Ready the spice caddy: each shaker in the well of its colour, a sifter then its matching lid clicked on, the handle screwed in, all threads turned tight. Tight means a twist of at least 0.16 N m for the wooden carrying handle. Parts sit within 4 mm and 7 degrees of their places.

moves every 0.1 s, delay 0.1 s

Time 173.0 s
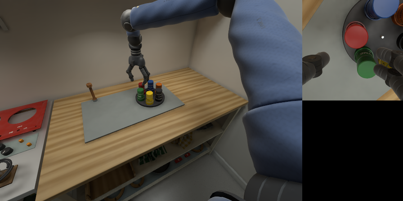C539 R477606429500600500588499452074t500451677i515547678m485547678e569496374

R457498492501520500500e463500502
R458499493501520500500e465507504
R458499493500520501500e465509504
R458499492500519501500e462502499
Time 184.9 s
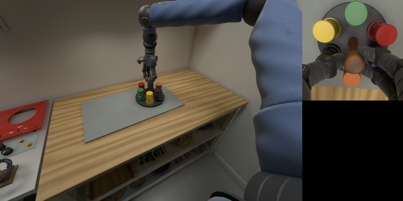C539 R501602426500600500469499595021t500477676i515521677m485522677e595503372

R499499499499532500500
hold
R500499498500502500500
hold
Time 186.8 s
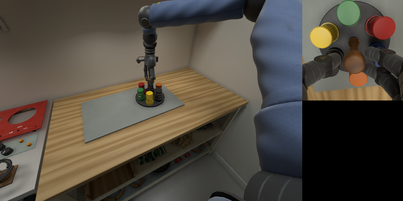C539 R502603426500600500455500589038t500469676i515530678m485530678e594499371

R500499500500450500500
R500498500501449500500e496490496
R500499500501448500500
R499498500500448500500e494489496
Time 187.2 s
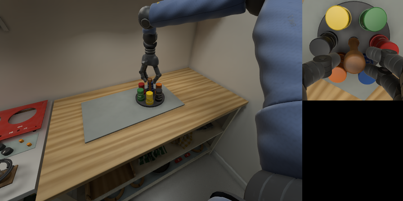C539 R502603426500600500404500527039t500469676i515531678m485530678e592494369

R499498500500449500500
R499498500500449501500e493489496
R499499499500449500500
R499498500501448500500e491488495
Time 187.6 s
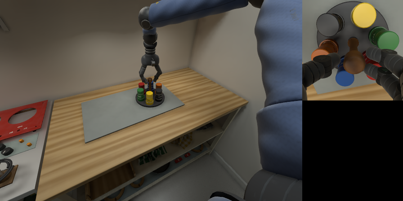C539 R502603427500600500407500464039t500469676i515531678m485530678e590489367

R498499499500448500500
R499498499500449500500e491488495
R498498499500449501500
R498498499501448501500e490487494
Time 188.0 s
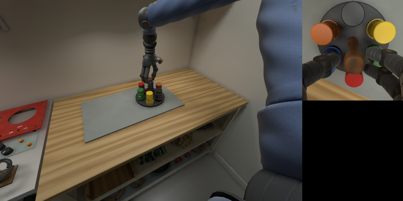C539 R502603427500600499456500410039t500469676i515531678m485530678e586483364

R498499499501448500500
R498498498501449500500
R498498498500449500500e488487494
R498499499500447501500
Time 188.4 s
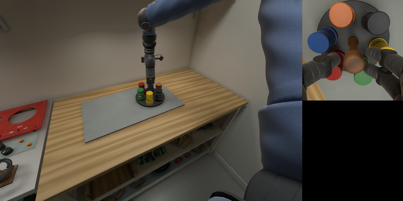C539 R501603427500600500528500404039t500469676i515531678m485530678e582477361

R497499498500446501500e485486493
R499498497500449501500
R499498497501450500500
R499498497501450500500e492494496
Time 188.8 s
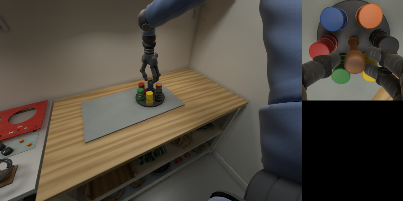C539 R501603427500600500586500450039t500469676i515531678m485530678e576470357

R499499497500450500500e496499500
R500499498500451501500e500502502
R500498498500451501500e501502502
R500498498500451501500e501503502
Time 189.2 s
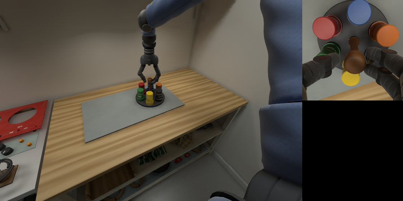C539 R501603426500600500596500527039t500469676i515531678m485530678e576469356

R499498498501451500500e500503503
R499498498501451500500e500503503
R500498497500451500500e500503502
R501499497500454500500e500504502
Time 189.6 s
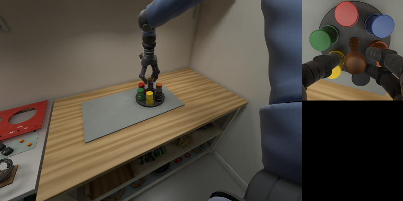C539 R501603426500600500563500578039t500469676i515531678m485530678e576469356

R500499498500468500500
R499498499500487500500
R499498499
hold
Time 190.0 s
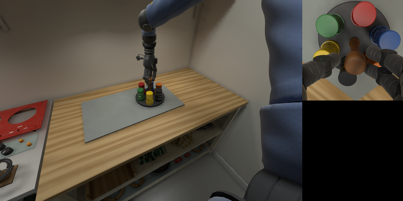C539 R501603426500600500538500593039t500469676i515531678m485530678e576468356

hold
hold
R499499499500501500500t500507500i500493500m500493500e504508506
R499498499500502500500t500501500i500499500m500499500e507511508
R500499499500502500500t500509498i500493499m500493499e507512508
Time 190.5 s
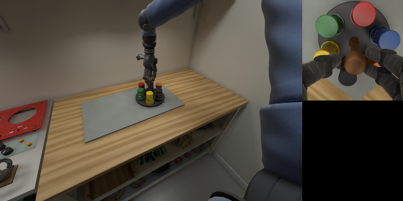C539 R501603426500600500539500592032t500472676i515527678m485527678e578470357

R499499498500502500500t500504500i500496500m500496500e507511508
R499499498500503500500e506512508
R498498499500508500500t500498501i500501500m500501500e507512508
R499498499500524499500t500507498i500493498m500493498
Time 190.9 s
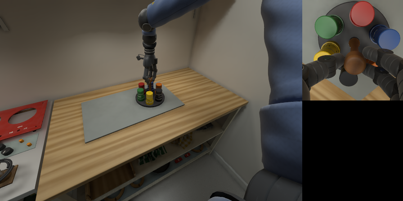C539 R501603426500600500545500589027t500475676i515525678m485525678e581474359

R498498499500541499500t500517493i500487495m500486495
R499499499500550500500t500523490i500482493m500481493
R499499500500552500500t500520491i500483494m500483494
R499498500500552500500t500521491i500482494m500482494
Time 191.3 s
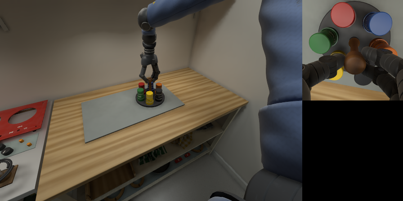C539 R501603426500600500594500535022t500478675i515522677m485523677e585480363

R499498500500553499500e505517510
R499498500500552499500
R499498500500552500500
R499498500500552500500e506516508
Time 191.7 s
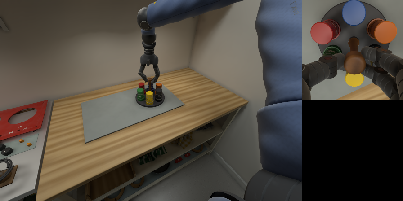C539 R501603427500600500592500461022t500478675i515522677m485523677e588487366

R500498499500552500500
R500498499500551499500
R500498499500552500500e504516507
R500498499500552500500
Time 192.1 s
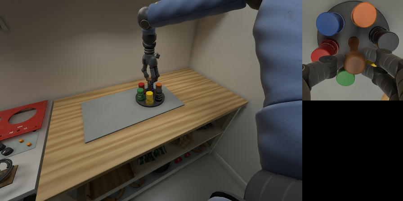C539 R501603427500600500549500413022t500478675i515522677m485523677e591493368

R500498499500552500500
R500498499500553500500e503514507
R500498499500551500500
R500498498500551500500
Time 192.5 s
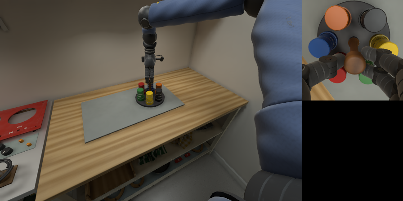C539 R501603427500600500478500403022t500478675i515522677m485523677e593498370

R500498498499551500500e502512505
R500498498499550500500
R500498498500549499500
R500498498500549499500
